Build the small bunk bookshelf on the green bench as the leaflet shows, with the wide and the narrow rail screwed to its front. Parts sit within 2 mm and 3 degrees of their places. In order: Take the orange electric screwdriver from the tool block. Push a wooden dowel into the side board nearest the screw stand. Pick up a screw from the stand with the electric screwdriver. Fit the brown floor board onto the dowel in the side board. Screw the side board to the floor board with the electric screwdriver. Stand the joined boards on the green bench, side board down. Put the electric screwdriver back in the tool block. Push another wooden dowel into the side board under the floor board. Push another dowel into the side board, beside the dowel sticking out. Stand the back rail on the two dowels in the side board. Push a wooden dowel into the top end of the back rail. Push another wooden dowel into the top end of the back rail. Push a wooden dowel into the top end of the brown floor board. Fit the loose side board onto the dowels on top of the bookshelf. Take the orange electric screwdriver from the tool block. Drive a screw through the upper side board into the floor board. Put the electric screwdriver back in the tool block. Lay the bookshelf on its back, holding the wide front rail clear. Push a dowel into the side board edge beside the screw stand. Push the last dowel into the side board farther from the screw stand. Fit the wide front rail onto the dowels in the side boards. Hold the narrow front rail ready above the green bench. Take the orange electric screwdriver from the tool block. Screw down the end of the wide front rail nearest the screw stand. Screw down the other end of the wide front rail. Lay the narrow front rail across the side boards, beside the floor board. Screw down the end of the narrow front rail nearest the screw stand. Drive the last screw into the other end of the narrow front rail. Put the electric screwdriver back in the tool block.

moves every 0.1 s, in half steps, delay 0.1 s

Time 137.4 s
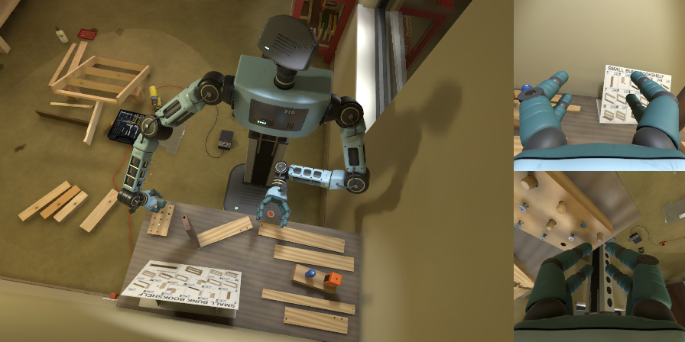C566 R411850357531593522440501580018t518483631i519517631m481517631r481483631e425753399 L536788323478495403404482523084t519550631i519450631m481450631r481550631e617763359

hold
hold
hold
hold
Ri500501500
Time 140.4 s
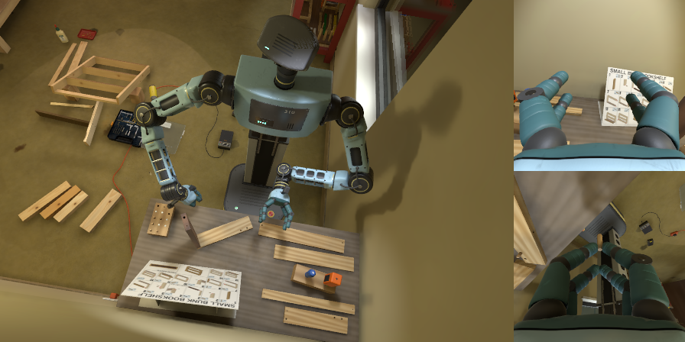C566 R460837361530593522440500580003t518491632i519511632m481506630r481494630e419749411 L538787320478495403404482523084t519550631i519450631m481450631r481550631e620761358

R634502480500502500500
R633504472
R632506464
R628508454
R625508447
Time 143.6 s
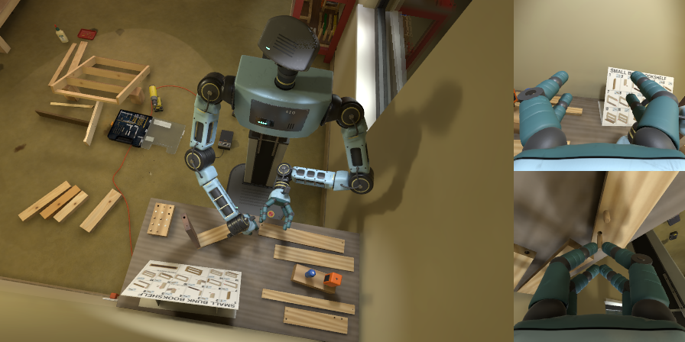C566 R519850333529593523441498581004t518491632i519511632m481506630r481493630e464768379 L538787320478495403404481523084t519550631i519450631m481450631r481550631e620761358

R499508503
R499510503
hold
hold
hold
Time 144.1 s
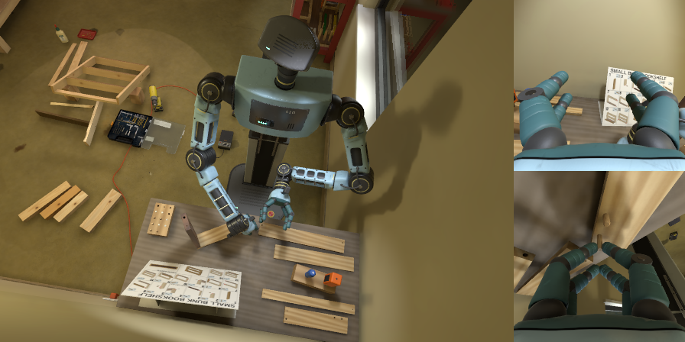C566 R518852333529593523441498581004t518491632i519511632m481506630r481493630e465768379 L538787320478495403404481523084t519550631i519450631m481450631r481550631e620761358

Rt500503499i500494498m500498499r500503499
R501502502t500501500i500498500m500499500r500501500
Rt500499500i500501500m500501500r500499500
Rt500497500i500503500m500503500r500497500
Rt500495500i500505500m500505500r500495500
Rt500491499i500509499m500509500r500491500
Rt500494499i500505499m500508500r500492500
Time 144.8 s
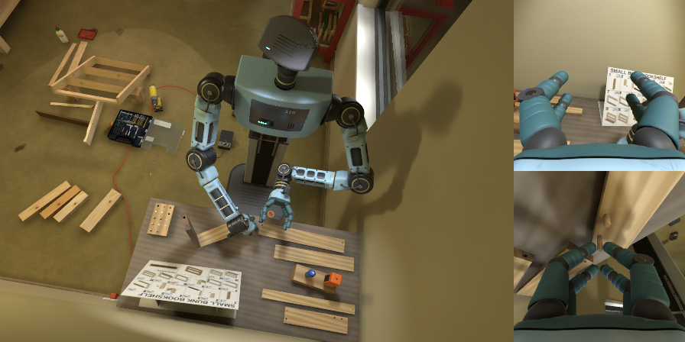C566 R519852333529593523441498581012t518487632i519515632m481510631r481489631e465768379 L538787320478495403404481523084t519550631i519450631m481450631r481550631e620761358

Ri500502499m500506500
Rr500497500
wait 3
R499496503
R499488503
R499480503
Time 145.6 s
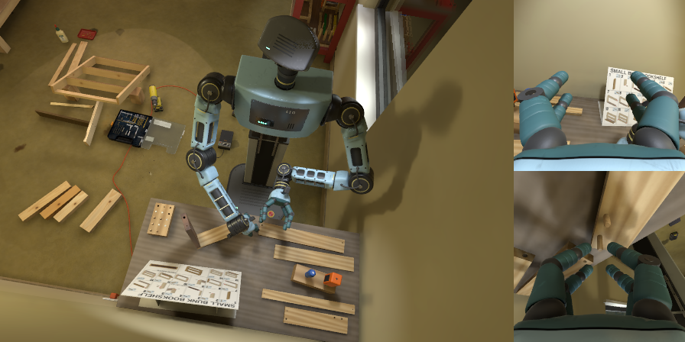C566 R518852333529593523441498581020t518482631i519518631m481518631r481482631e465768379 L538787320478495403404481523084t519550631i519450631m481450631r481550631e620761358

R497476508
R492478512
R485484521
R484492524
R487496520
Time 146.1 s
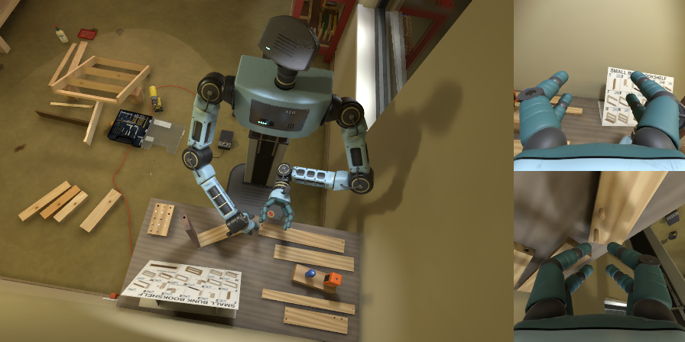C566 R517848335529593523441498581020t518482631i519518631m481518631r481482631e459768381 L538787320478495403404481523084t519550631i519450631m481450631r481550631e620761358

hold
hold
hold
hold
R497500499
R495504498
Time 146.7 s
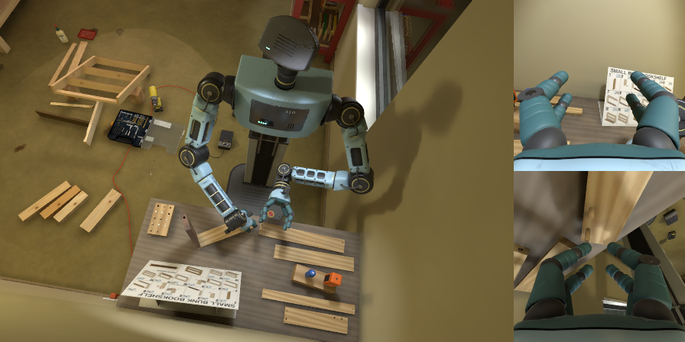C566 R516848337529593523441498581020t518482631i519518631m481518631r481482631e458768382 L538787320478495403404481523084t519550631i519450631m481450631r481550631e620761358

R496510500
R498516501
R501520502
R502522504
R500524504
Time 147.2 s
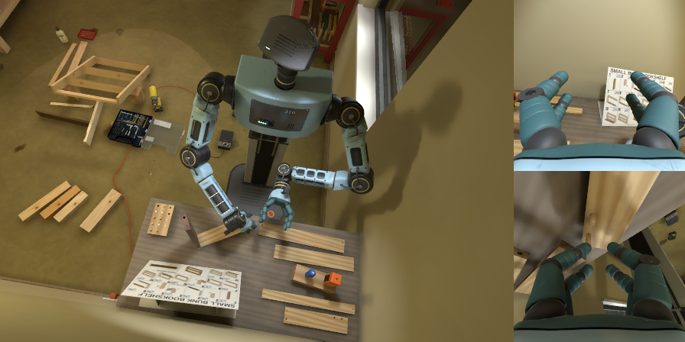C566 R515851336529593523441499581020t518483630i519518631m481518631r481482631e460768381 L538787320478495403404481523084t519550631i519450631m481450631r481550631e620761358

R500526504
R499522507t501499501
R499518507
Rt501497502
Rt501497503
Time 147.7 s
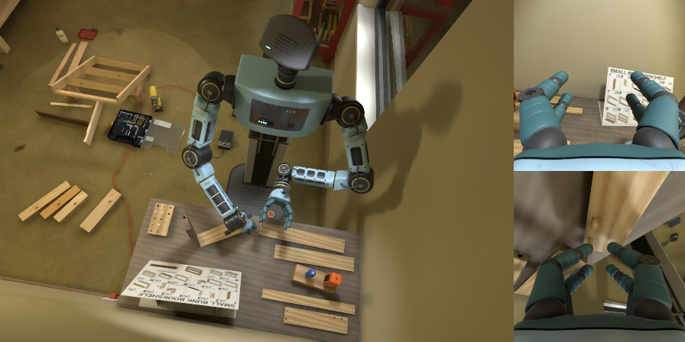C566 R516852336530593522441500581018t518485630i519518631m481518631r481482631e461768381 L539787320478495403404481523084t519550631i519450631m481450631r481550631e620761358

Rt502496503
hold
R497518510t502494503
R497522510
R497526508
Rt502492504
hold
R496524510t502490505
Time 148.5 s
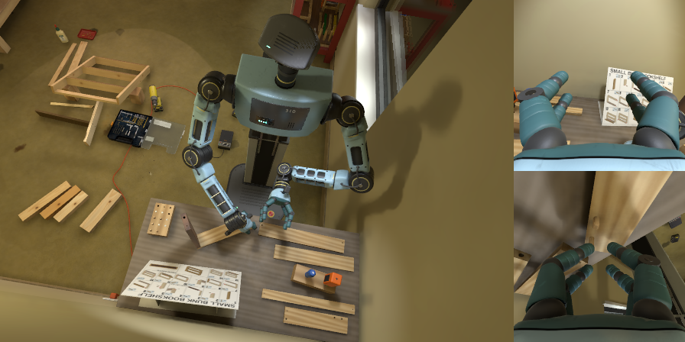C566 R516852335530593521441501581016t518486629i519518631m481518631r481482631e461768381 L539787321478495403404481523084t519550631i519450631m481450631r481550631e620761358

Rt502489505
Rt502488505
R496520510t502487505 L499502498503500501500t500496500i500504500m500504500r500496500
R496498510t502487505e500506506 L502508495509500505500t500488500i500518500m500518500r500482500
R495470509t502486505 L506518493517500510500t500497500i500504500m500504500r500497500
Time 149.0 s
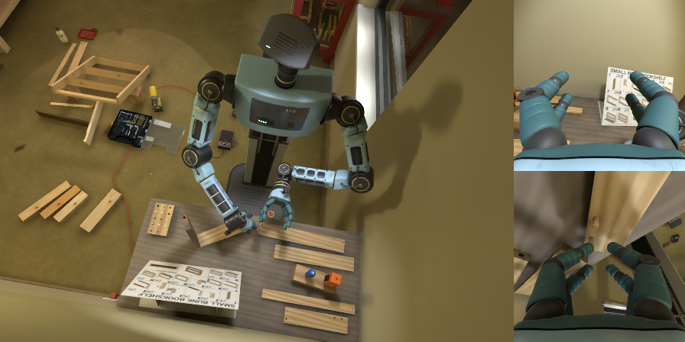C566 R515852336529593521441500581019t519483631i519518631m481518631r481482631e460769382 L539787320478496403405480523074t519545631i519455631m481455632r481545631e620761358

R498444505 L511526489528500515500t500483498i500525497m500525497r500475497
R499426503t500497500 L515530490535498518500t500504500i500494500m500495500r500506500
R500442504t499507497 L517534493539496521500i500492500m500492500
R500468504t499509496 L517534493539496523500m500487500r500513500
L518536491539494523500
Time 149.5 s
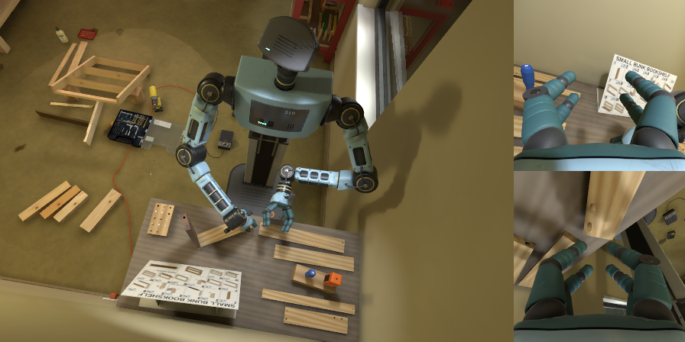C566 R515841337529593523441499581022t519480632i519518631m481518631r481482631e455767382 L542795317478520404409461513073t519546631i519456631m481456631r481545632e625760360

L516536487539492523500
L518538486541490520500
L517538489541490520500
L517538489541488520500
L515536490539486521500
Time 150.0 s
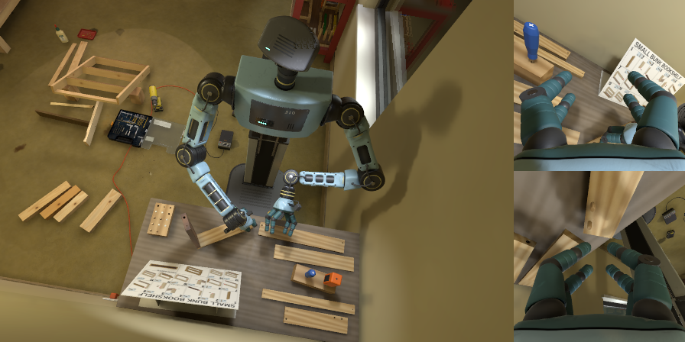C566 R515841336529593523441498581021t519481631i519518631m481518631r481482631e455767382 L545803315480542411415447494075t519546631i519455631m481454631r481546631e629758361

L517536489540484518500
L517538489539484517500
L516538487539484517500
L516538487539482517500
L516536487539480517500
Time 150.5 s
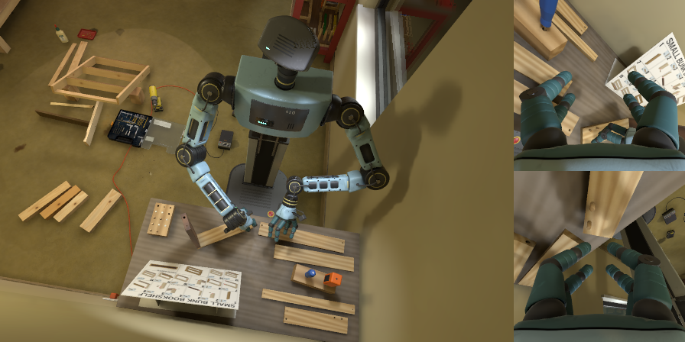C566 R515841336529593523441498581021t519481631i519518631m481518631r481482631e455767382 L549812312483564425425442468075t519546631i519455631m481454631r481546631e631756361

L516536487538478515500
L516536487538478513500
L516536487537476511500
L516536487537476511500
L516538487538476508500
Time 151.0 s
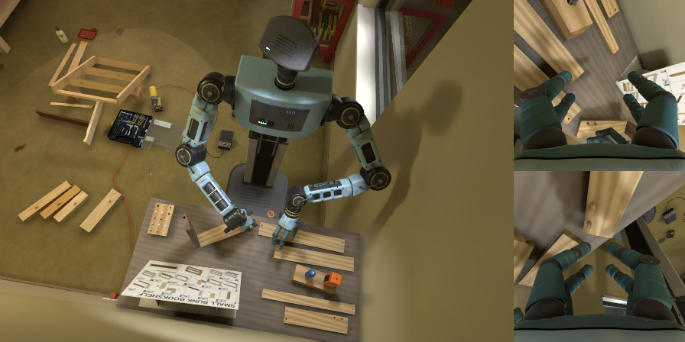C566 R515841336529593523441498581021t519481631i519518631m481518631r481482631e455767382 L553821309487581443438448441075t519546631i519455631m481454631r481546631e630755359

L516538487538474508500
L516536487537472507500
L516536487536472505500
L516536485536472505500
L516538485536472503500
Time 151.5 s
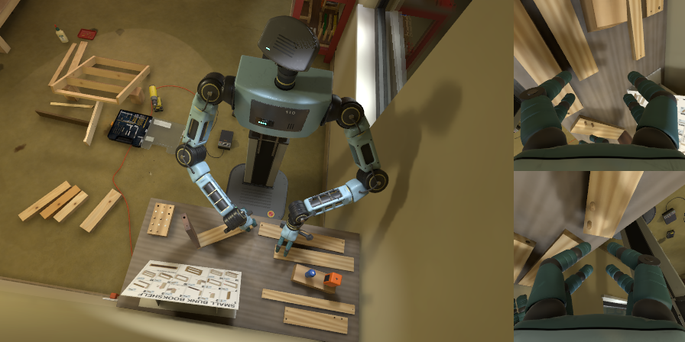C566 R515841336529593523441498581021t519481631i519518631m481518631r481482631e455767382 L556829306493594465455466418075t519546631i519455631m481454631r481546631e626755356

L516538485535470501500
L516538487534470499500
L514538488534470499500
L516544487533470497500
L514550488531472496500
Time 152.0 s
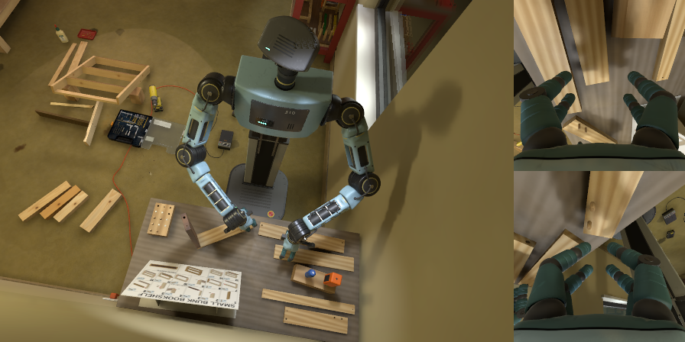C566 R515841336529593523441498581021t519481631i519518631m481518631r481482631e455767382 L560839303498599490475490404075t519546631i519455631m481454631r481546631e618757353

L510562492522480495500
L506568498512488497500
L503552501
hold
hold
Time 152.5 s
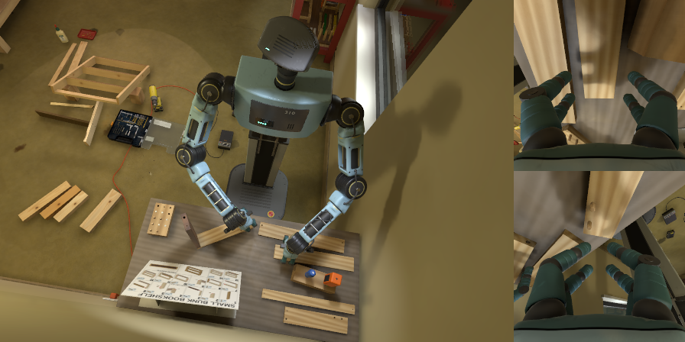C566 R515841336529593523441498581021t519481631i519518631m481518631r481482631e455767382 L561850302500600501485500401075t519546631i519455631m481454631r481546631e608760352

hold
hold
L500518500
L499536498499502498500
L499546498
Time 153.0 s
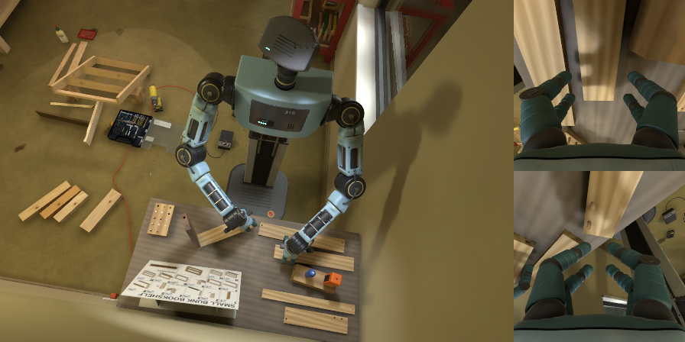C566 R515841336529593523441498581021t519481631i519518631m481518631r481482631e455767382 L561853301500600500484500401075t519546631i519455631m481454631r481546631e605761352

L500544500
L501538502
L502534504
L501522502
hold
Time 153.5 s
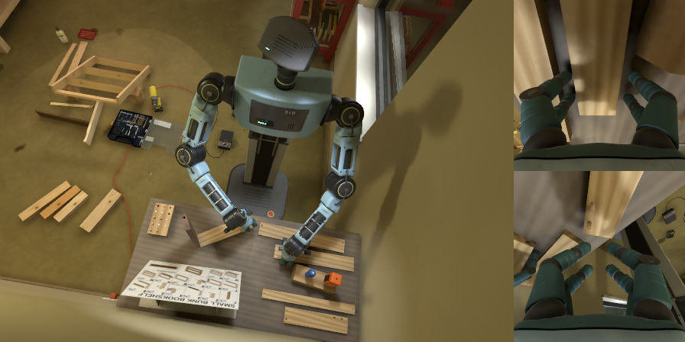C566 R515841336529593523441498581021t519481631i519518631m481518631r481482631e455767382 L561862301501600500484500401075t519546631i519455631m481454631r481546631e598763353

L501502502
hold
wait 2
Lt500496500i500505500m500505500r500495500
hold
Lt500496500m500505500r500495500
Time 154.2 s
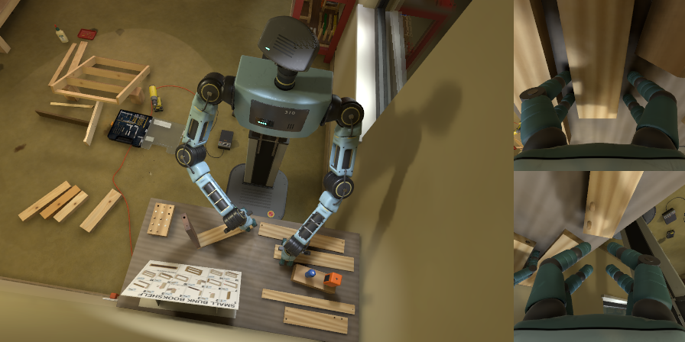C566 R515841336529593523441498581021t519481631i519518631m481518631r481482631e455767382 L561862301501600500484500401070t519543631i519457631m481457631r481543631e597763353

Lt500496500i500505500m500505500r500495500
Lt500496500i500499500m500505500r500495500
Lt500495500m500505500r500495500
Lt500495500m500505500r500499500
Lt500495500m500500499
Lt500483497i500528496m500527495r500473495
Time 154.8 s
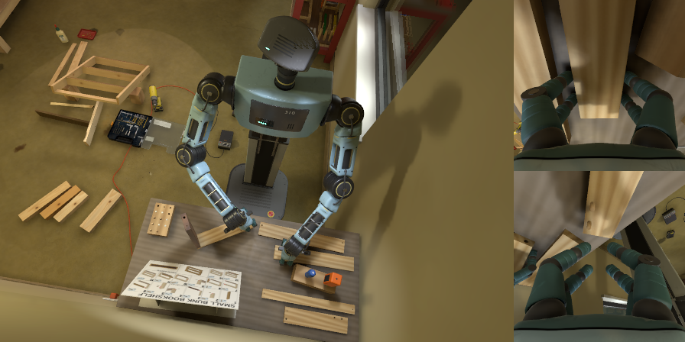C566 R515841336529593523441498581021t519481631i519518631m481518631r481482631e455767382 L561862301501600500484500401063t519537631i519458631m481461631r481539631e597763353

Lt500466489i500553480m500552478r500449478
Lt500455479i500564461m500565458r500438459
hold
hold
hold
R509494522 L499468503m500564457r500440460
